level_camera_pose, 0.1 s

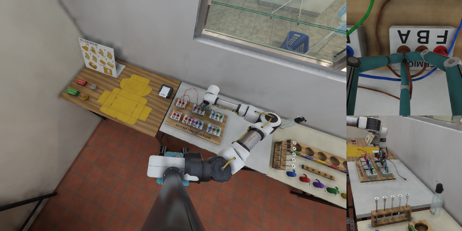R 276 1021 463, 0 100 0, -61 0 79, 3, tips 0 -7 199, 7 4 200, -6 5 200. Base. Camera 1109, 0 93 36, 100 0 0
R569755366500600500439500579003t500500500i500500500m500500500 B500500500

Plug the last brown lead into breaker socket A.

R569759365500600500439500579000t500507498i497493498m502496499
